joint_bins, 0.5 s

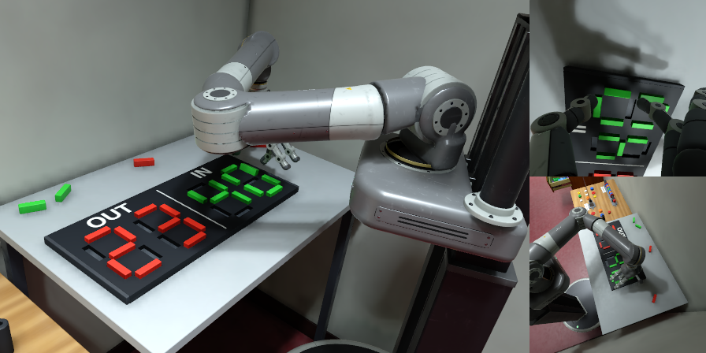R joints -29 99 -92 117 55 118 66, 462 -236 876, -3 0 -100, -97 22 3, 66, tips 0 -46 176, 30 122 159, 0 43 178, -30 124 157. Torso joints 791. Camera 154 883 1439, 20 -86 -48, -95 -28 11

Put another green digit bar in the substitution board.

128 131 127 128 128 133 148 111 128 128 128 128 128 128 128 128 128 128 128 128 128
